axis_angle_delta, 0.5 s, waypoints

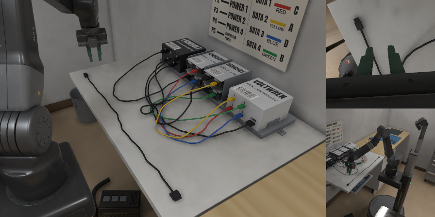R 381 424 105, 5 17 -99, 97 -25 0, 25. Base. Camera 114 -567 575, 41 69 -59, 86 -51 1

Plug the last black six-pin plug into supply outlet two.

position: -3.8 5.2 -5.5; rotation: 0.00 0.01 1.00 14.8
base: 0.0 0.0 0.0
